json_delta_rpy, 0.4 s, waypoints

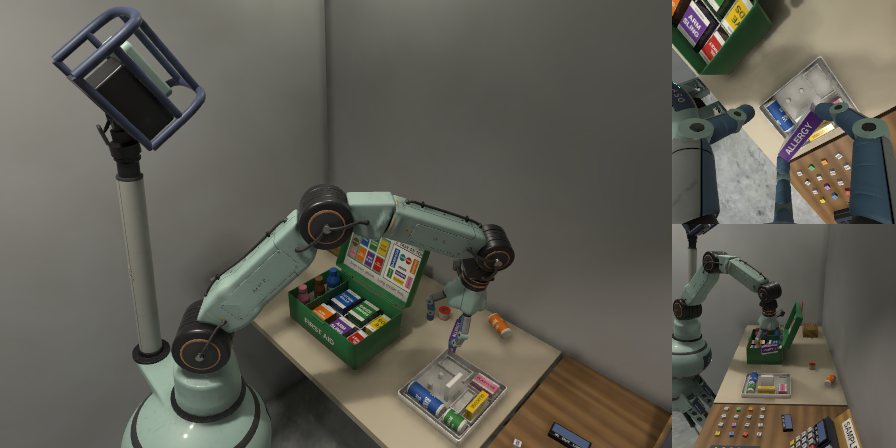R 443 -298 217, -6 23 -97, 35 -91 -24, 79, tips 0 -46 147, 42 23 147, -42 23 147. Base. Camera -263 -696 962, 57 64 -51, 75 -67 -1

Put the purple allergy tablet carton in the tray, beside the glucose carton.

{"arm": {"position": {"x": -3.6, "y": -52.1, "z": -82.1}, "rotation": {"roll": 2.0, "pitch": 2.2, "yaw": -15.8}, "grip": 0.45, "thumb": {"thumb_x": 0.0, "thumb_y": 0.3, "thumb_z": 0.1}, "index": {"index_x": -24.5, "index_y": -4.0, "index_z": -4.5}, "middle": {"middle_x": 24.5, "middle_y": -4.0, "middle_z": -4.0}}}
